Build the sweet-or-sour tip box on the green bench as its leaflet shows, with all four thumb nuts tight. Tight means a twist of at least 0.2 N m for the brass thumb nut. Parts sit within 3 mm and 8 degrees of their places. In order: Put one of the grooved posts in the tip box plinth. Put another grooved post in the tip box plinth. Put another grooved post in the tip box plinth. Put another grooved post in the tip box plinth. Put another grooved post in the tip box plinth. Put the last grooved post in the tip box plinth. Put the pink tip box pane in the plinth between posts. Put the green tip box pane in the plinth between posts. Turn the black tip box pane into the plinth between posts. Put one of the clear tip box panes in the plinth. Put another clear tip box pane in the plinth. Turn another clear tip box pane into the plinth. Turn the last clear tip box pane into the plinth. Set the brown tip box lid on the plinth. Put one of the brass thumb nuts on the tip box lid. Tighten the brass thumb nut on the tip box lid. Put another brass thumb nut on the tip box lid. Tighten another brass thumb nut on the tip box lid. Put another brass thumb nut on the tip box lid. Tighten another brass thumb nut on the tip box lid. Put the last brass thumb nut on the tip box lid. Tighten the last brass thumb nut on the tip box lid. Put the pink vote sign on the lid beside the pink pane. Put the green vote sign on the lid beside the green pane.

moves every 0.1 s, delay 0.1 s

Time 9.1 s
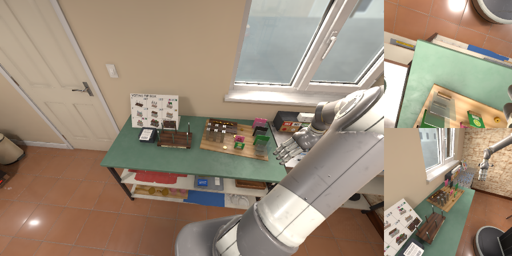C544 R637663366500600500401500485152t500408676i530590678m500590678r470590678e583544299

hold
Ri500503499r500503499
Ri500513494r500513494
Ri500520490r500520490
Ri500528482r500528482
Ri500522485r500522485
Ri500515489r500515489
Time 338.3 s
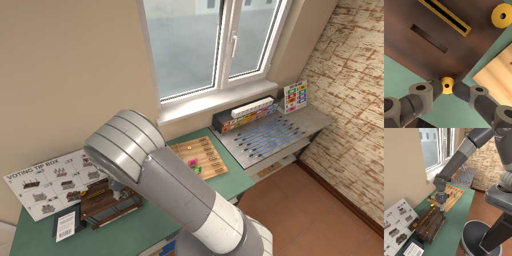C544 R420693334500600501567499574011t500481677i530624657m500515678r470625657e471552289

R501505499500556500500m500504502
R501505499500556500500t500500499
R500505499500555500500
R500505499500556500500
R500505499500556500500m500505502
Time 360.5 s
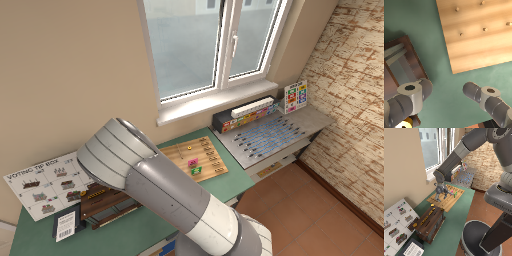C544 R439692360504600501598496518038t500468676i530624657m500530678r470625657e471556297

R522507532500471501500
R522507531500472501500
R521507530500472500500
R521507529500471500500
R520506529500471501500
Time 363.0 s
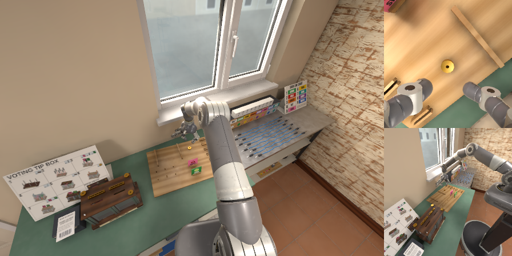C544 R497712435500600500409500541038t500468676i530624657m500530678r470625657e521589356

R500525500500492500500
R500520500501496500500
R500511499501498500500
hold
hold
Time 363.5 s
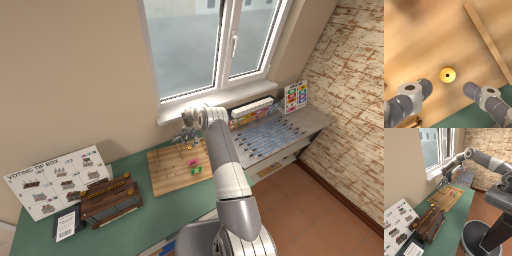C544 R497722435500600500405500531038t500468676i530624657m500530678r470625657e521595358

R500506500500500500500
R500514501
R500519500
R500520500
R500517500
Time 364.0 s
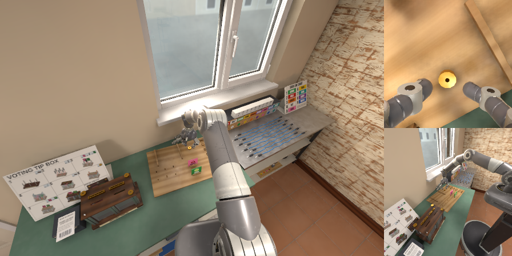C544 R497728435500600500405500531038t500468676i530624657m500530678r470625657e520601359

R500512500
R500506500
hold
hold
Rt500508500m500492500
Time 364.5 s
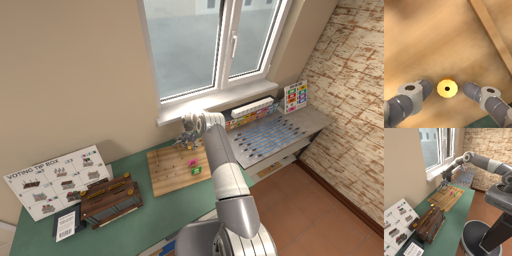C544 R497732435500600500405500531038t500468676i530624657m500530678r470625657e520604360

Rt500502500m500497500
Rt500511497i500496503m500484495r500497502
Rt500521493i500493506m500472489r500494505
Rt500525491i500492506m500467485r500492506
Ri500492506r500492506
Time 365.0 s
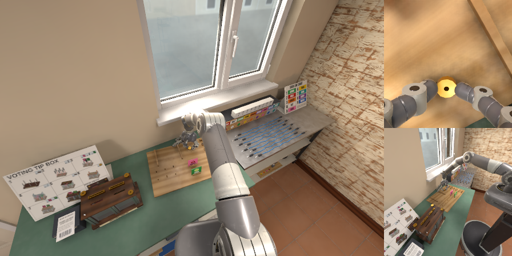C544 R497733435500600500405500531020t500475675i530620661m500518675r470621660e520604360

R500497500t500522491i500492506m500471487r500492506
R500490500i500492505r500492505
R500484501i500492505r500492505
R500482500t500521492i500492505r500492505
R500486500i500492505m500470486r500492505
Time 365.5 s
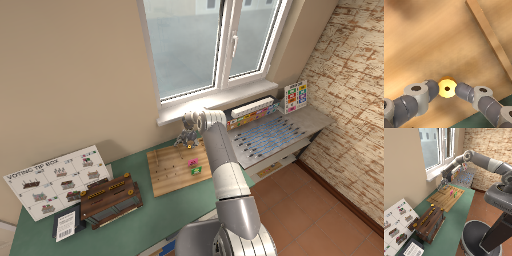C544 R497728435500600500405500531019t500477675i530608669m500519676r470609669e520601359

Ri500492505r500492505
R500499500i500491504r500492504
Ri500493503r500492504
hold
R498497497
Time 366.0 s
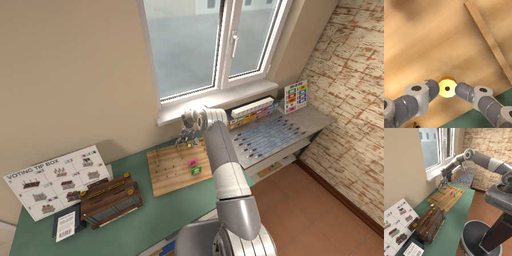C544 R497725435500600500405500531019t500477675i530596675m500519676r470597675e521598358

R493492492
R486487485
R479485477
R472482470500499500500
R467479465499498500500
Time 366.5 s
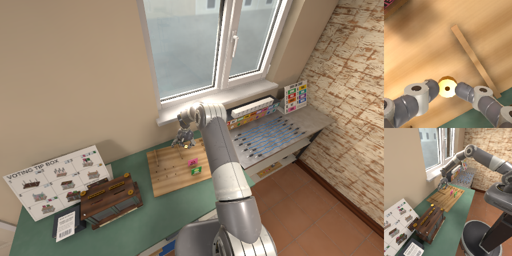C544 R489720427500600500405500531019t500477675i530595676m500519676r470595676e518590356

R463478461499494500500
R463478460499488499500
R463478459499484499500
R462479460499482500500
R462479460499480500500
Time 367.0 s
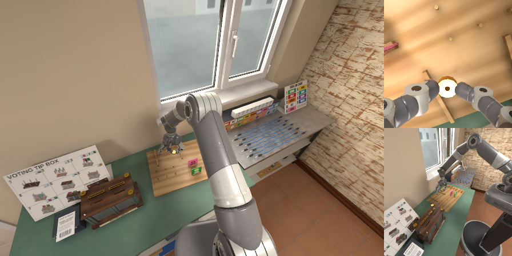C544 R469707405500600500401500511019t500477675i530595676m500519676r470595676e509573345

R463479460499479500500
R462479459499478500500
R462480459499476500500
R462481460499475500500
R462481460499475500500
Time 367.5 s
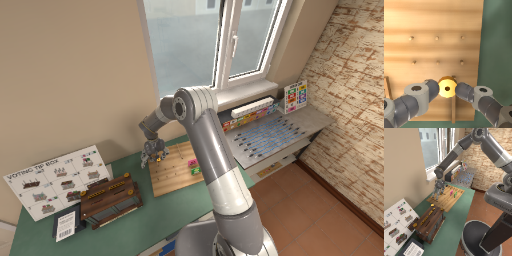C544 R447696383500600500405500468019t500477675i530595676m500519676r470595676e503562335

R461482459499475499500
R461483459499475499500
R461485459499475500500
R461485459499475500500
R460486459499475500500
